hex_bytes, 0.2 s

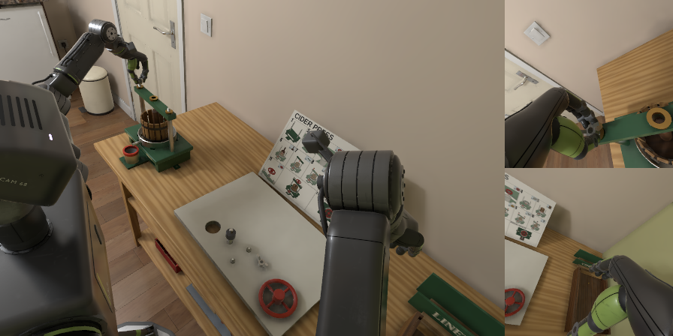R 222 393 267, 0 100 0, 90 0 43, 96, tips 15 -12 123, 21 106 124, 4 106 125, -13 107 122, -28 104 102. L -365 573 1081, 0 100 0, -52 0 -85, 11, tips 15 -30 124, 23 -55 125, 6 -58 125, -10 -43 56, -22 -42 51. Base. Camera 856, 8 67 74, 99 -12 0

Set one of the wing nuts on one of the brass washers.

8008008008008008000008008008008008008008008008008008008008008008008067FC8148168068D8FFF800800800800800800800800800800800800800800800800800800
